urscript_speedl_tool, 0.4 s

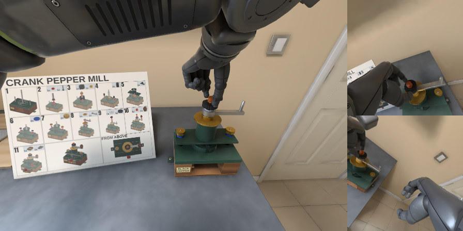R 319 60 185, 0 100 0, -1 0 100, 36, tips 15 21 124, 23 72 125, 6 72 126, -10 40 66, -21 39 60. L 91 124 291, 18 97 16, 29 10 -95, 15, tips 15 -26 125, 16 -68 126, 6 -44 74, -10 -41 66, -22 -39 60. Base. Head 0 17. Camera 363, 0 52 85, 100 0 0

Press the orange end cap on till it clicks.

speedl(in_tool([0.000, 0.000, 0.000, 0.00, 0.00, 0.00]), a=5) # right
rq_move(161) # right
set_thumb([0.000, 0.000, 0.000]) # right
set_index([0.000, 0.000, 0.000]) # right
set_middle([0.000, 0.000, 0.000]) # right
set_ring([0.000, 0.000, 0.000]) # right
set_little([0.000, 0.000, 0.000]) # right
speedl(in_tool([0.000, 0.000, 0.000, 0.00, 0.00, 0.00]), a=5) # left
rq_move(244) # left
set_thumb([0.000, -0.019, 0.002]) # left
set_index([0.000, 0.015, -0.001]) # left
set_middle([0.000, 0.000, 0.000]) # left
set_ring([0.000, 0.000, 0.000]) # left
set_little([0.000, 0.000, 0.000]) # left
set_base([0.000, 0.000, 0.000])
set_head([0.00, 0.00])
